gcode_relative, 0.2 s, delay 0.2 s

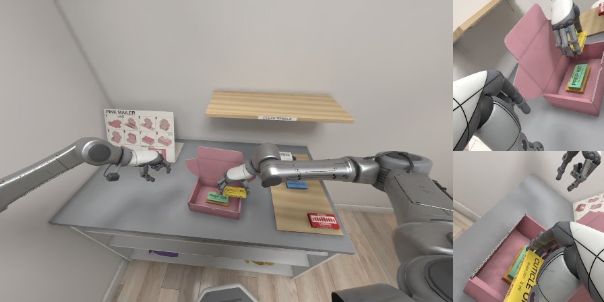R 490 -86 114, -4 0 -100, 24 97 -1, 95, tips 9 -7 133, 25 104 136, 7 104 135, -11 104 131. L 556 213 192, 5 -7 -100, -53 84 -8, 30, tips 13 -19 134, 16 -83 135, 6 -47 80, -11 -43 71. Base. Head -7 42. Camera 138 -9 682, 73 -9 -68, -12 -99 0

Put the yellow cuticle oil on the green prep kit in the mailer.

T1 G91 G1 X10.9 Y30.3 Z-4.4 A0.0 B-0.9 C-1.0 S80.2
T2 G91 G1 X0.1 Y0.5 Z-0.2 A0.0 B0.0 C0.0 S29.8
